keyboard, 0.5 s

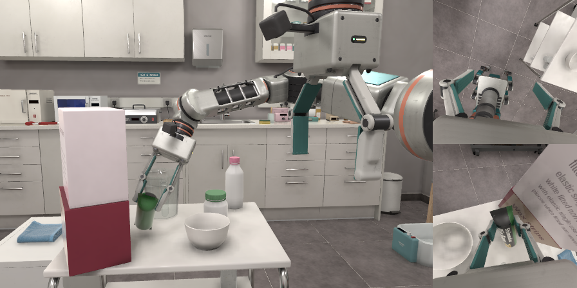R -164 252 762, -38 84 -39, -92 -38 6, 46. L 143 89 408, 0 100 0, -22 0 98, 144. Camera 376, 0 15 99, 100 0 0

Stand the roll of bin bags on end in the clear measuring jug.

R> a5 r57 w19 k16 e12 j3 x7
